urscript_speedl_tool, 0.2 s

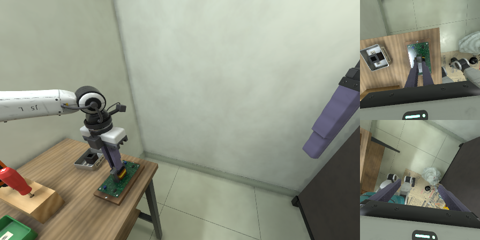R 296 167 165, 0 100 0, 100 0 -4, 128. L -234 407 329, 0 100 1, 95 0 -32, 13. Base. Camera 1323, 0 54 84, 100 0 0

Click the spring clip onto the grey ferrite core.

speedl(in_tool([0.000, 0.000, 0.000, 0.00, 0.00, 0.00]), a=5) # right
rq_move(0) # right
speedl(in_tool([0.000, 0.000, 0.000, 0.00, 0.00, 0.00]), a=5) # left
rq_move(255) # left
set_base([0.000, 0.000, 0.00])
